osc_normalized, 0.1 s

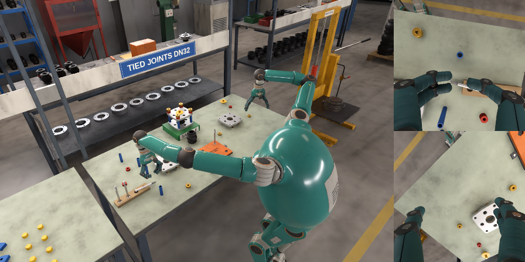R 368 -409 213, 0 -1 -100, 78 62 -1, 126, tips 0 -75 146, 12 74 147, -12 74 147. L 598 376 116, -24 4 -97, 17 99 0, 24, tips 0 21 130, 12 -20 131, -12 -20 131. Base. Camera -225 1057 1111, 49 -66 -57, -82 -57 -5

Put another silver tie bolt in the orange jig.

[0.000, 0.000, 0.000, 0.000, 0.000, 0.000, -1.00, 0.000, 0.000, 0.000, 0.000, 0.000, 0.000, 0.000, 0.000, 0.000, 0.038, -0.009, -0.017, 0.003, -0.035, 0.268, 0.63, 0.000, 0.000, 0.000, 0.000, 0.000, 0.000, 0.000, 0.000, 0.000, 0.000, 0.000, 0.000]
